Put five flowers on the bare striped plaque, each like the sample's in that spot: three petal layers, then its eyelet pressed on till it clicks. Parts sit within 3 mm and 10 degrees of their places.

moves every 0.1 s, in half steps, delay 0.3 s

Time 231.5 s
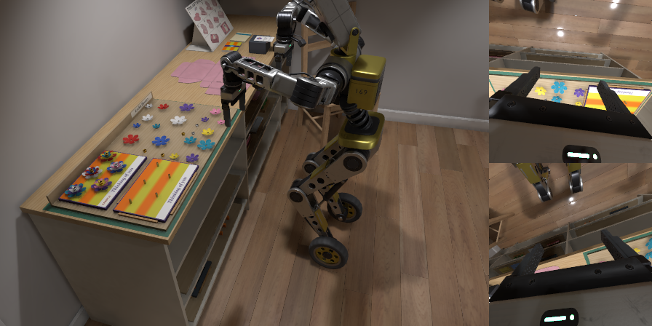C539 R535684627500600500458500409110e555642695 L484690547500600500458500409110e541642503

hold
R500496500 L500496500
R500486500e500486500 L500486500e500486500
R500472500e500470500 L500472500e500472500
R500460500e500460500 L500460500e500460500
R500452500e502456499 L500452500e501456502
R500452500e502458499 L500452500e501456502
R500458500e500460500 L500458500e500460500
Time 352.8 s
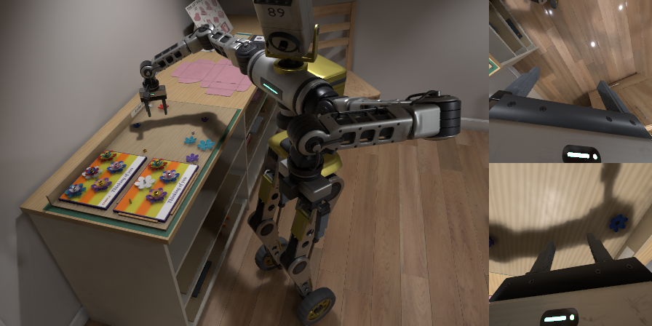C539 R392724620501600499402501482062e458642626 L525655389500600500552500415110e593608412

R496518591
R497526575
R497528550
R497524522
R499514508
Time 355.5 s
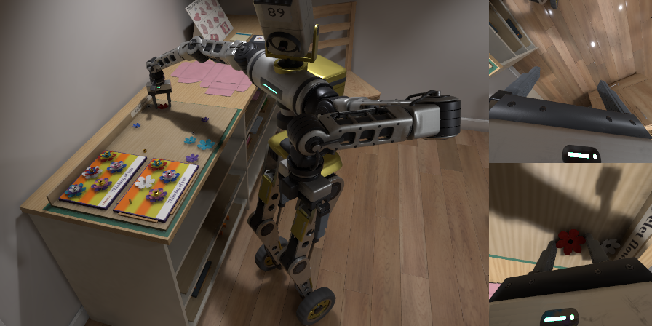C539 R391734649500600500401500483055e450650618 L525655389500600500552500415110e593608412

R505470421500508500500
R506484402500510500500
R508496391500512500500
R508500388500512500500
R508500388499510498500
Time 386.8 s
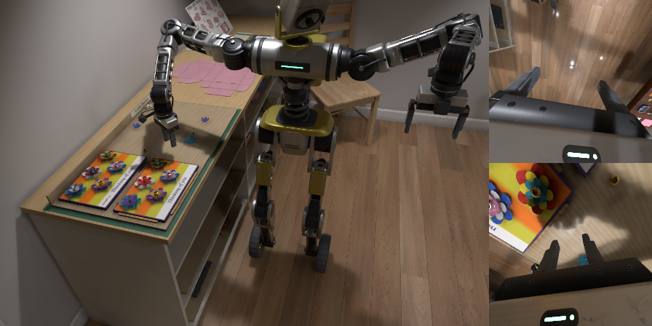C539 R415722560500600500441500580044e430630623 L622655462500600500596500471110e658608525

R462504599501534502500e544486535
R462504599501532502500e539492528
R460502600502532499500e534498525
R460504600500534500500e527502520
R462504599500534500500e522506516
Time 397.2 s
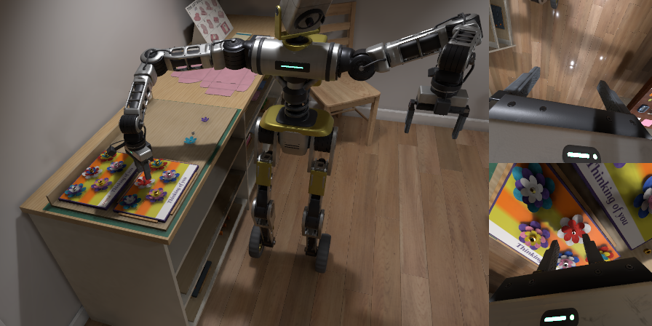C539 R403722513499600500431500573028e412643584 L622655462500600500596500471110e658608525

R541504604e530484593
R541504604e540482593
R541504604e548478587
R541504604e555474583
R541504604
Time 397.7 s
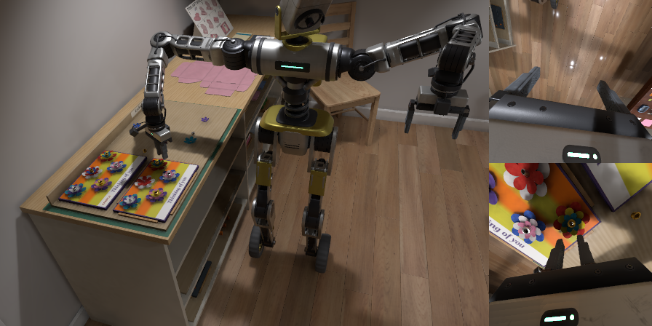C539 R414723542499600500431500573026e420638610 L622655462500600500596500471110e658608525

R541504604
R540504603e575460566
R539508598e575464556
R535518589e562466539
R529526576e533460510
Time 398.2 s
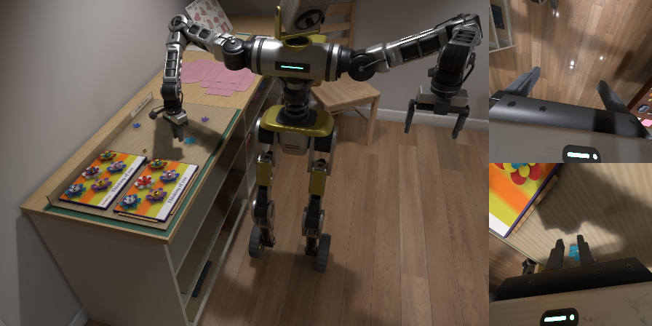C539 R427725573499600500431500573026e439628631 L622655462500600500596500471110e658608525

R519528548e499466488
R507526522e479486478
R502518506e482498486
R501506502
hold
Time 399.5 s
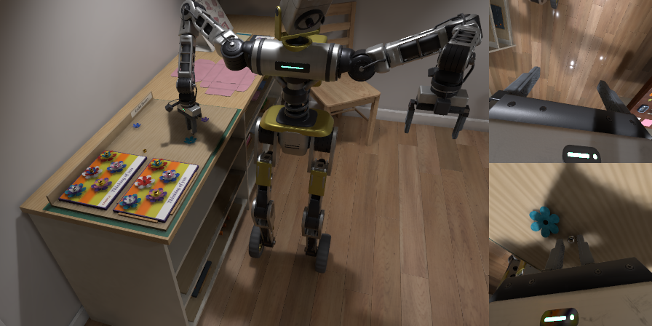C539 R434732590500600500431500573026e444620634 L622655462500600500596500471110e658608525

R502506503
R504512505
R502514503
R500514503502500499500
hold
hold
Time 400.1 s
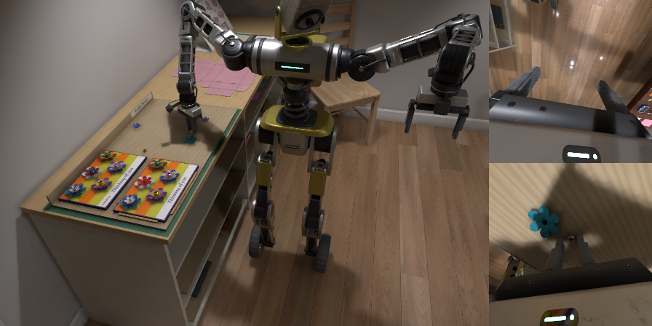C539 R434734590500600500431500573026e443621633 L622655462500600500596500471110e658608525

hold
R503500500500500500474
hold
R500500500
hold
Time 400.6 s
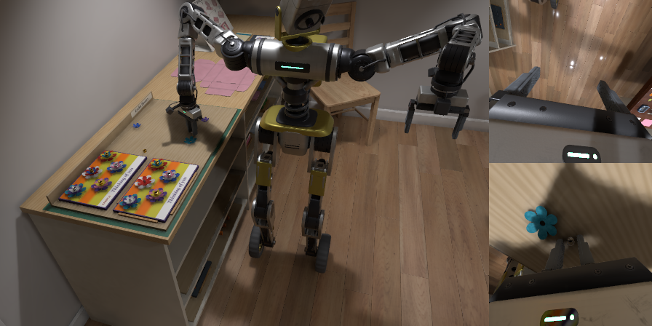C539 R434735590500600500431500573015e443622633 L622655462500600500596500471110e658608525

R500494500
R500482500
R497466492
R492454479
R483458458500496500500
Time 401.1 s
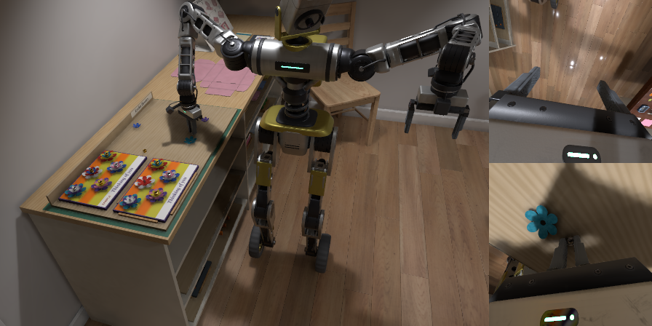C539 R434732590500600500431500573014e444621633 L622655462500600500596500471110e658608525

R474472432500494500500
R465486411500494500500
R461496402500494500500e434548459
R460500400500492500500
R461500399498492501500
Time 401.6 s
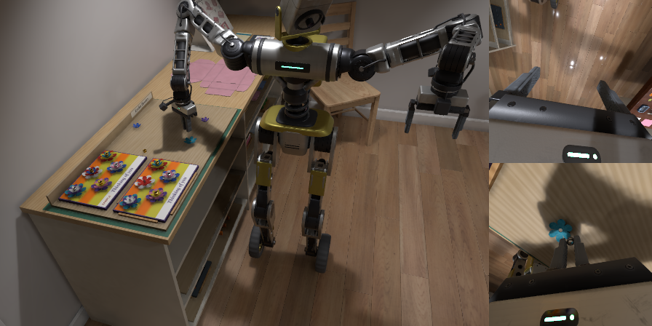C539 R428724576500600501429500570014e438620628 L622655462500600500596500471110e658608525

R462500401498494501500
R461500402500494500500
R461500399500492500500
R461500399498492501500
R461500402498492501500
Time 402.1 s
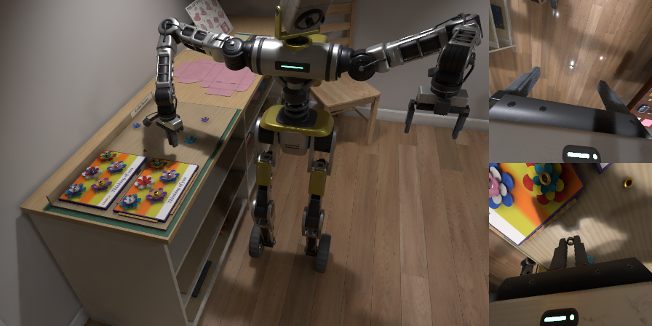C539 R418724549501600501424500565014e421633611 L622655462500600500596500471110e658608525

R461500402500492500500
R462500401500494500500
R461500399500494503500
R460500400500492503500
R461500402498492501500e500520407
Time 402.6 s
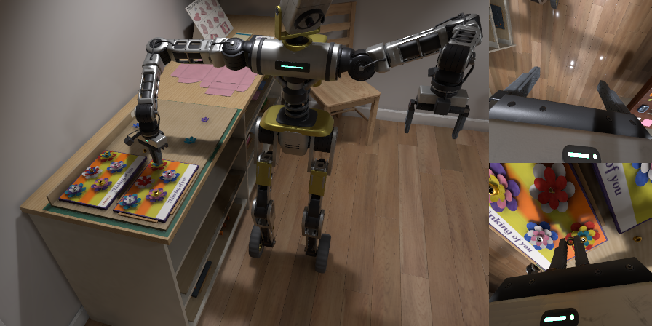C539 R407724521501600501420500560014e413644588 L622655462500600500596500471110e658608525

R462500406498494501500
R464498412498494501500
R473502430500494500500
R481500454
R489500476500498503500
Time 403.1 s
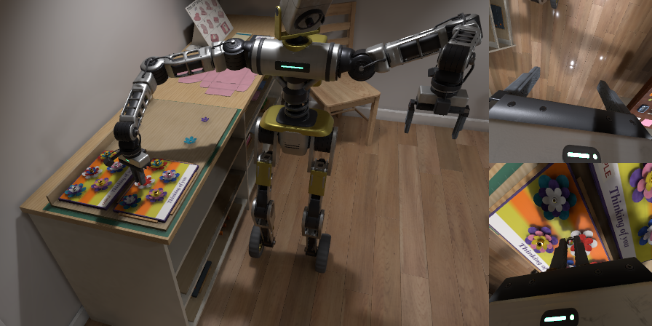C539 R397724495501600500416501554014e414650562 L622655462500600500596500471110e658608525

R494500492
hold
hold
hold
hold
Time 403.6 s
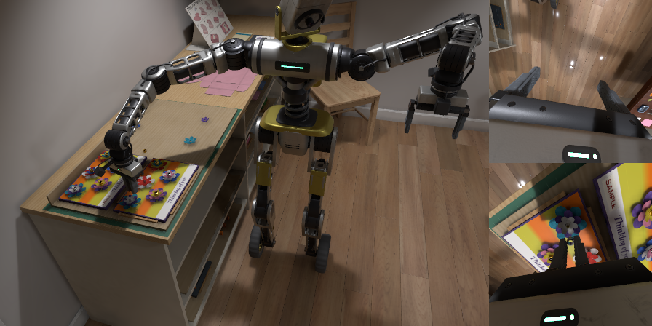C539 R394724488500600500415500552014e416652554 L622655462500600500596500471110e658608525

R497500492
R492502483499500498500
R488504477
R486508475
R490510483
R495514494
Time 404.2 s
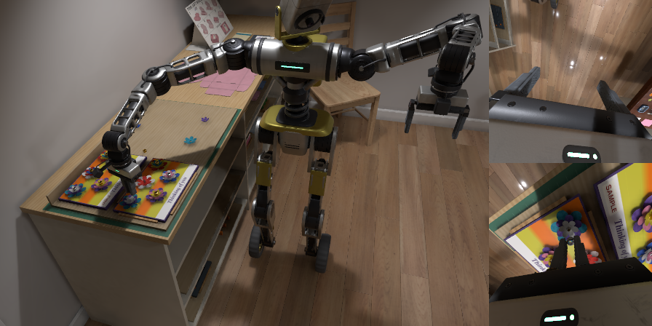C539 R392725484501600500415501552014e417653550 L622655462500600500596500471110e658608525

R499516498
R500514500500500500510
R500508500500500500507
hold
hold
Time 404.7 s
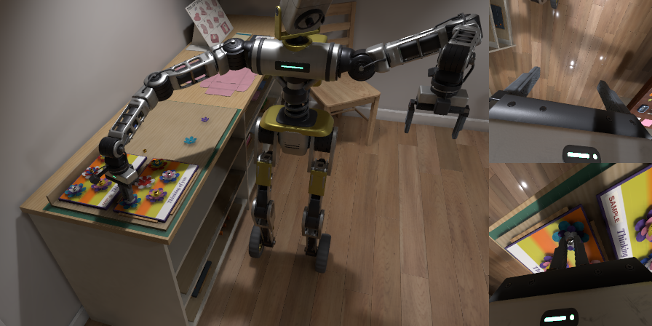C539 R391728483501600500415501552019e419655546 L622655462500600500596500471110e658608525

hold
hold
R500490500
R500482500501500502479
R500486500
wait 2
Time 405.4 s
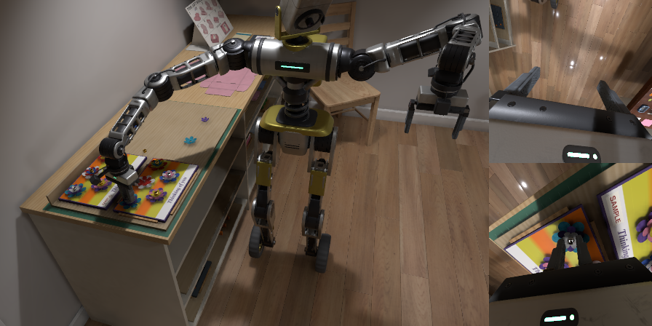C539 R391727483500600500415500552021e419654547 L622655462500600500596500471110e658608525

R500502500
R500508500
R500516500
R500522500
R500524500
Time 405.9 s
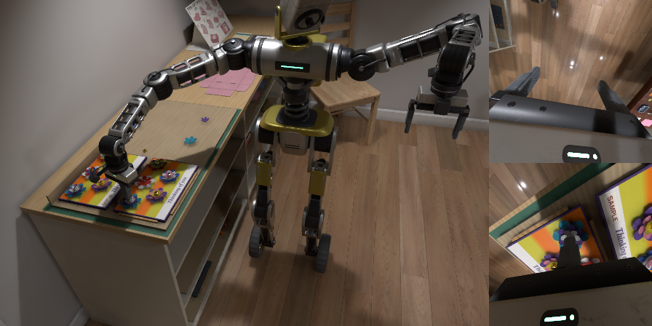C539 R391727483500600500415500552000e419654547 L622655462500600500596500471110e658608525

R500530500
R500536500
hold
R500538500
hold
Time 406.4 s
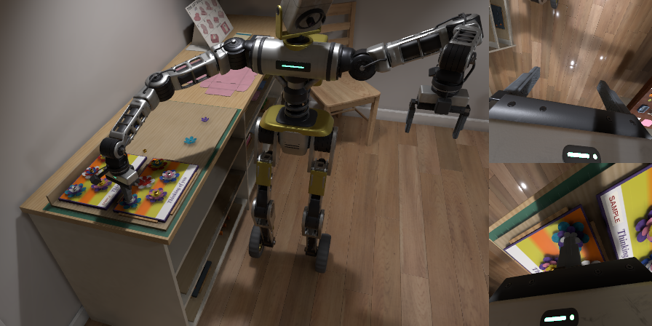C539 R391728483500600500415500553000e420655546 L623655463500600500596500471110e658608525

hold
R500524500
R500510503
R499490508
R497470522500500500511
R490462550
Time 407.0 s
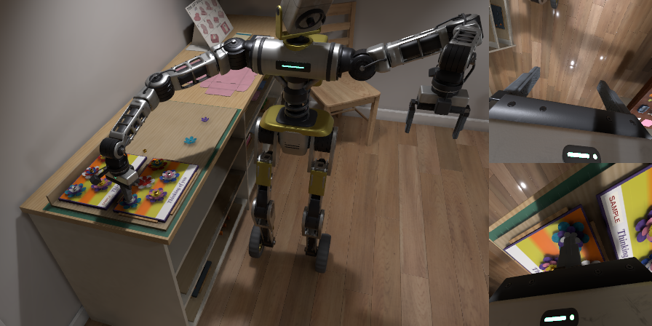C539 R391728483500600500415500552000e419655546 L622655462500600500596500471110e658608525

R485474579499500498511
R481492597
R480500603500500500511
R481502604
R481504604502500499511
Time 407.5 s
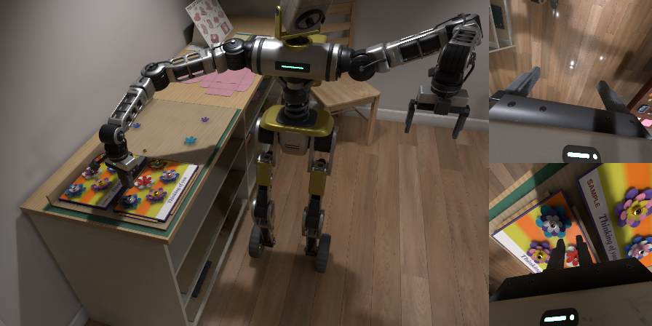C539 R387722502500600500415500552033e413650564 L622655462500600500596500471110e658608525

R480504606
R480504606
R480504606500498500500
R481504607
R480504606
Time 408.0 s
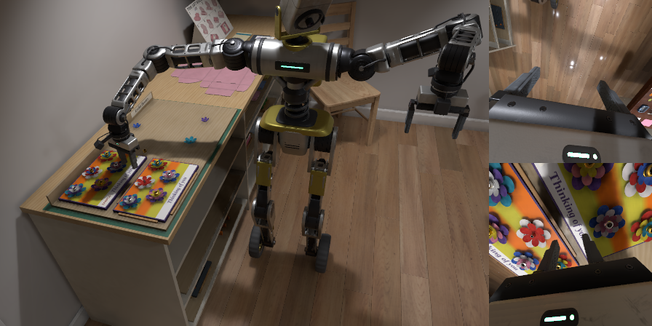C539 R382723528500600500415500552044e413644588 L622655462500600500596500471110e658608525

R480504606e520474560
R480502606e523480558
R480502606
R480504606
R480504606
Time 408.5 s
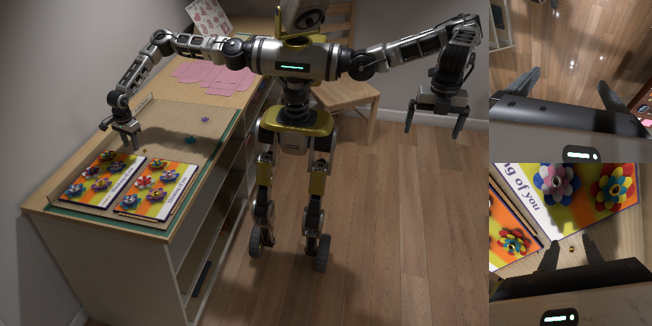C539 R376724560500600500414500552044e419636606 L622655462500600500596500471110e658608525

R480504606
R480504606e521492532
R480504603500498500500e520502530
R482508599
R483516590
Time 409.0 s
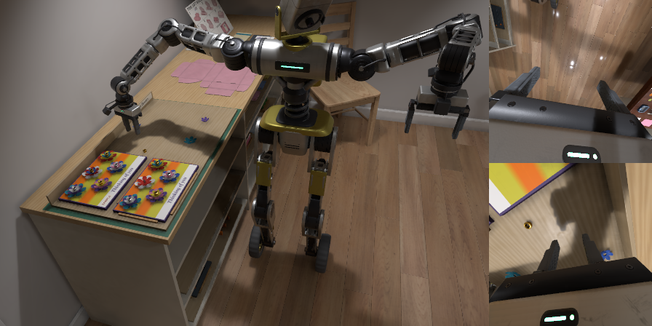C539 R371725586500600500414500552044e425631616 L622655462500600500596500471110e658608525

R485526574
R491528547
R496526521
R498516504
hold
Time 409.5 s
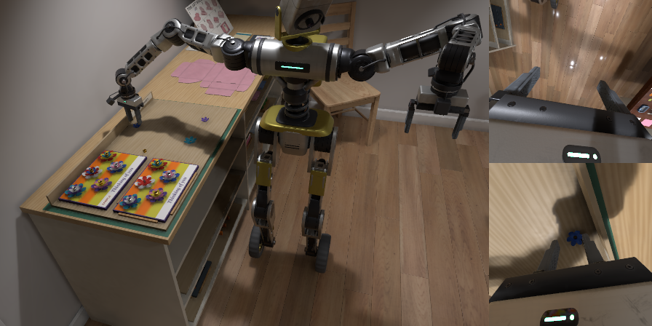C539 R368730608500600500414500551044e426635619 L622655462500600500596500471110e658608525

R500500500
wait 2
R500506500
R498514501
R498518501
R498516501
R500510500
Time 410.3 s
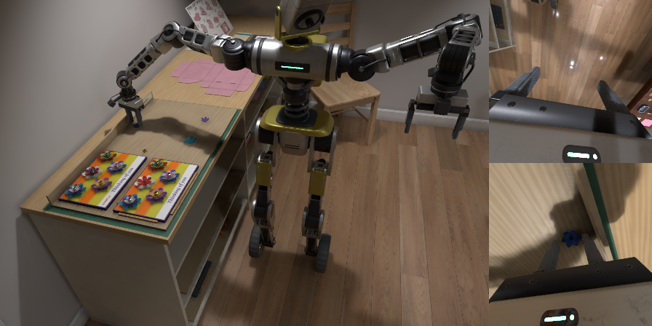C539 R367733609500600500414500551044e425636618 L622655462500600500596500471110e658608525

hold
R500500500
R500500500500500500497
R500500500500500500496
hold
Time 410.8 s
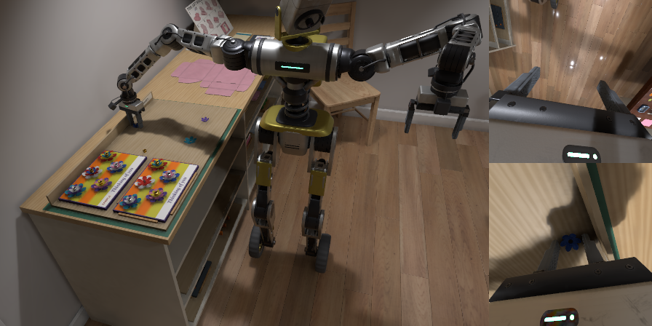C539 R367735609500600500414500551044e424637617 L622655462500600500596500471110e658608525

R500500500500500500497
hold
hold
hold
R500494500
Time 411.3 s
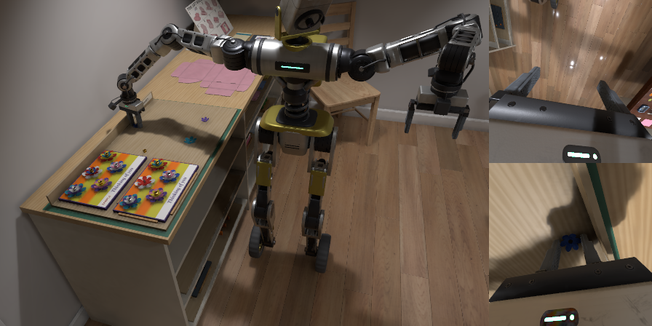C539 R367735609500600500414500551038e424637617 L622655462500600500596500471110e658608525

R500488500
R502472499
R504458492500502500500
R511454472e516474518
R522462446500504500500e512476513
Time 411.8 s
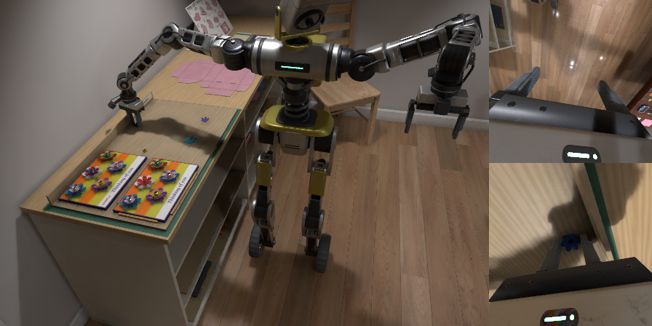C539 R367731609500600500414500551038e425636618 L622655462500600500596500471110e658608525

R529478423500506500500e504480502
R534490406500508500500
R537498399499508498500
R537500399499508498500
R538500401500510500500
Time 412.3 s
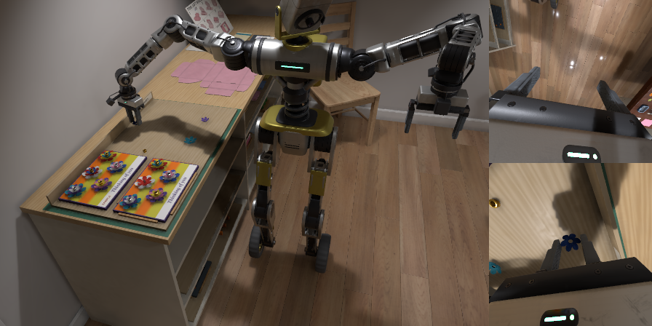C539 R373724593500600500417499555038e427629620 L622655462500600500596500471110e658608525

R540502400500510500500
R537502399500508500500
R537500399499508498500e479526468
R538500401499508498500
R537500399500508500500
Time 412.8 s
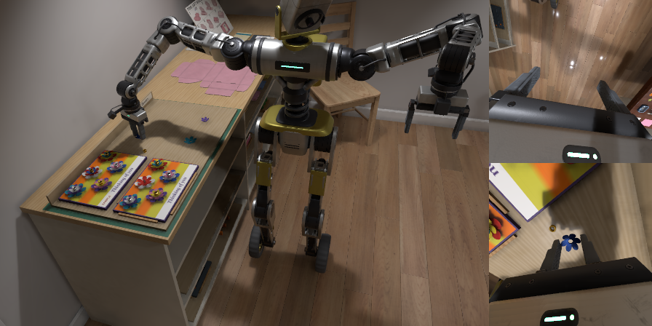C539 R385724562500600501422500562038e422630612 L622655462500600500596500471110e658608525

R538500401500510500500
R538500401498510501500
R537500399498508501500
R537500399500508500500
R534500406500508500500
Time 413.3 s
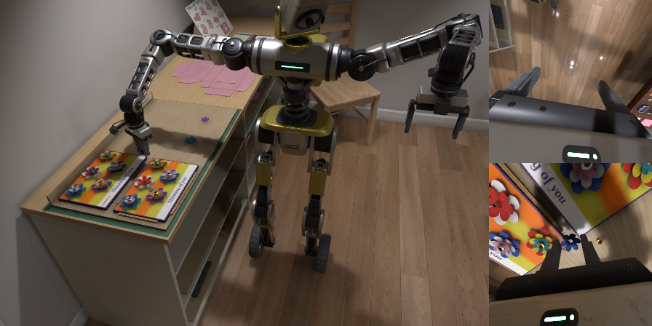C539 R394724537500600500427500568038e416638599 L622655462500600500596500471110e658608525

R531500419500506500500
R522500443500504500500
R513500465
R505500484499502498500
hold
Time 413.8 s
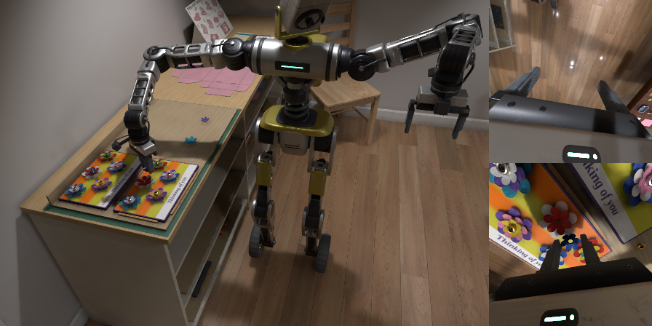C539 R403724514500600500431500572038e412647582 L622655462500600500596500471110e658608525

R500500500
hold
hold
hold
R501500502
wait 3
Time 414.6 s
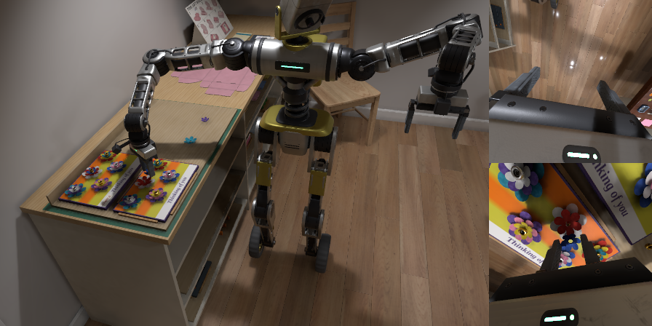C539 R403724512501600500431500573038e412647581 L622655462500600500596500471110e658608525

R490500493501500502500
R480502483
R476506478
R478512481
R489516488498500501500
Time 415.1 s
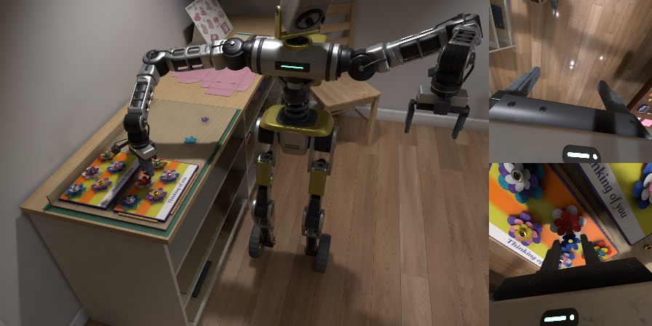C539 R401724510500600500432500573038e412648579 L622655462500600500596500471110e658608525

R496518495
R500518500
R498518501500500500507
R498512501
hold
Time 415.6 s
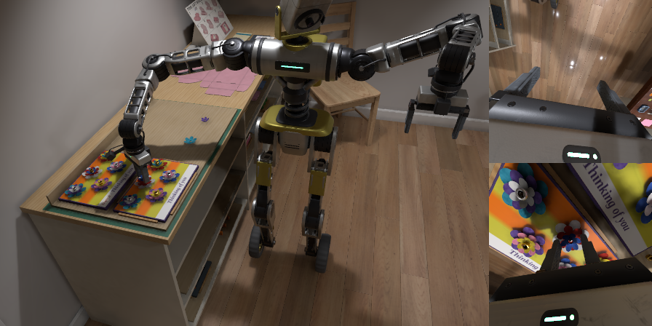C539 R398728508500600500431500573038e413650575 L622655462500600500596500471110e658608525

hold
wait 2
R500488500
R500476503
R498470517
R492470536
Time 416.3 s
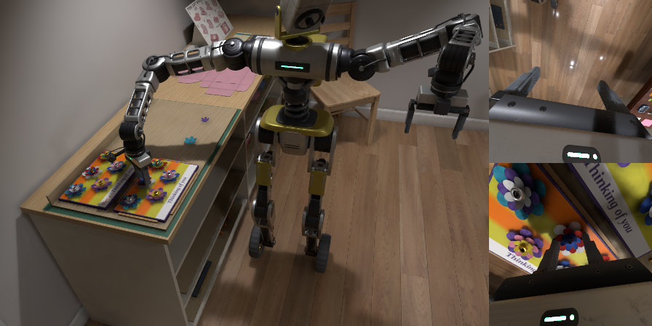C539 R398730508500600500431500573045e413650575 L622655462500600500596500471110e658608525

R486478561
R481490582
R480500593
R480504596502500499481
R478506597
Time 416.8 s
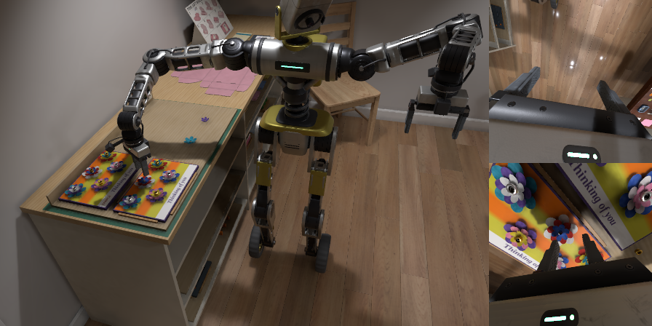C539 R396723518499600500431500573045e413645587 L622655462500600500596500471110e658608525

R478508597
R478510594e522474559
R480514590
R482522576
R484530565
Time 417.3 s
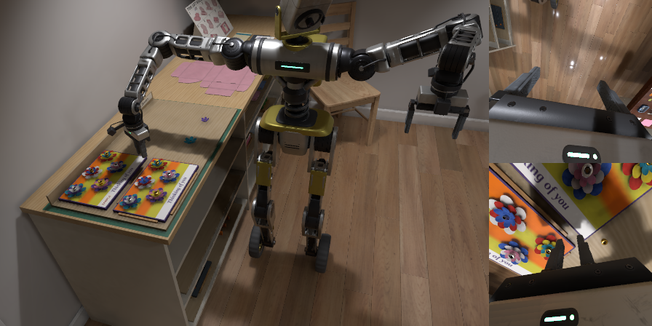C539 R390724547500600500431499573026e418635604 L622655462500600500596500471110e658608525

R490528540
R496524518
hold
R500504500
hold
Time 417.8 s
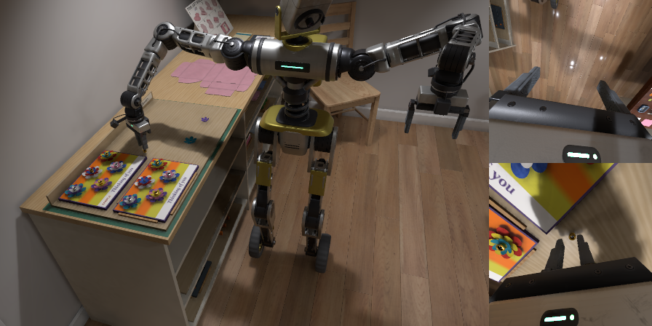C539 R386731561500600500432500573026e420633609 L622655462500600500596500471110e658608525

hold
R500506497
R500512497498500501500
R499516498
R500514500
R500508500
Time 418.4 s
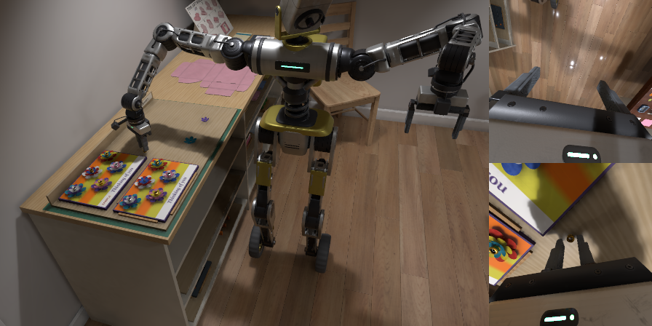C539 R386733561499600500431500573026e419634608 L622655462500600500596500471110e658608525

hold
hold
R500500500500500500474
hold
hold
hold
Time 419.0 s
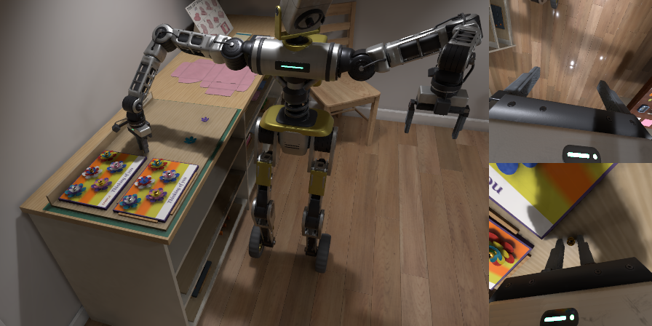C539 R386735561499600500432500573017e419634607 L622655462500600500596500471110e658608525

R500498500
R500488500
R502474499
R505460486500498500500
R510454470500496500500
R518464444502492499500
